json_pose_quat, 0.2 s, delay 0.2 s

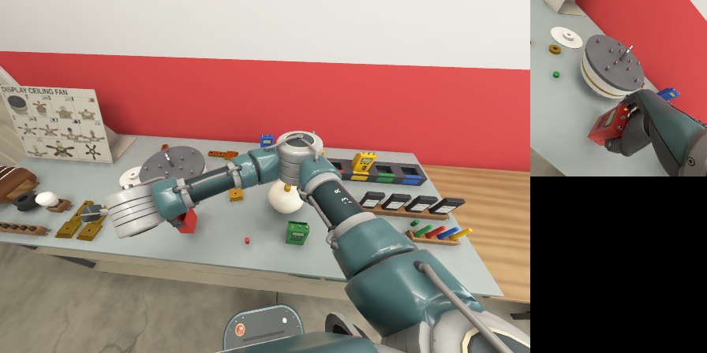R 414 187 916, 0 0 -100, 100 -7 0, 50, tips 15 10 125, 21 76 125, 4 75 126, -13 67 122, -28 69 109. Base. Head -9 50. Camera 130 -12 1379, 63 -10 -77, -16 -99 0
{"arm": {"position": [0.414, 0.187, 0.916], "rotation": [0.000, 0.731, 0.683, -0.001], "gripper": 0.050, "thumb": [0.015, 0.010, 0.125], "index": [0.021, 0.076, 0.125], "middle": [0.004, 0.075, 0.126], "ring": [-0.013, 0.067, 0.122], "little": [-0.028, 0.069, 0.109]}, "base": [0.000, 0.000, 0.000], "head": [-0.161, 0.874]}

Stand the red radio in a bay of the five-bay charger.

{"arm": {"position": [0.432, 0.129, 1.013], "rotation": [0.001, 0.655, 0.756, -0.001], "gripper": 0.036, "thumb": [0.017, 0.041, 0.119], "index": [0.020, 0.059, 0.121], "middle": [0.004, 0.062, 0.122]}}
